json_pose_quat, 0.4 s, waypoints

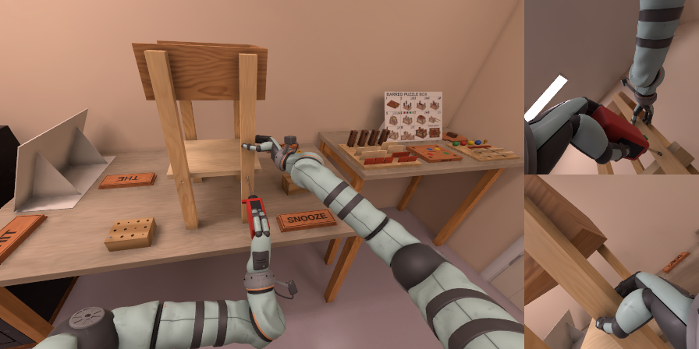R 756 -91 1045, 34 94 0, 94 -34 0, 27, tips 11 19 104, 15 58 105, 3 59 105. L 554 -91 931, 100 -1 1, 1 0 -100, 35, tips 13 -15 105, 18 -62 105, 3 -63 105. Base. Head -11 21. Camera 206 -19 1302, 81 -18 -56, -19 -98 4
{"right": {"position": [0.756, -0.091, 1.045], "rotation": [0.407, -0.580, -0.405, -0.578], "gripper": 0.027, "thumb": [0.011, 0.019, 0.104], "index": [0.015, 0.058, 0.105], "middle": [0.003, 0.059, 0.105]}, "left": {"position": [0.554, -0.091, 0.931], "rotation": [0.499, -0.493, 0.503, -0.504], "gripper": 0.035, "thumb": [0.013, -0.015, 0.105], "index": [0.018, -0.062, 0.105], "middle": [0.003, -0.063, 0.105]}, "base": [0.000, 0.000, 0.000], "head": [-0.195, 0.366]}

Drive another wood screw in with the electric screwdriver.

{"right": {"position": [0.756, -0.092, 1.044], "rotation": [0.404, -0.581, -0.403, -0.580], "gripper": 0.012, "thumb": [0.012, 0.054, 0.089], "index": [0.017, 0.031, 0.094], "middle": [0.004, 0.045, 0.099]}, "left": {"position": [0.564, -0.090, 0.931], "gripper": 0.020, "thumb": [0.017, -0.058, 0.085], "index": [0.017, -0.034, 0.095], "middle": [0.003, -0.048, 0.100]}, "base": [0.000, 0.000, 0.001]}
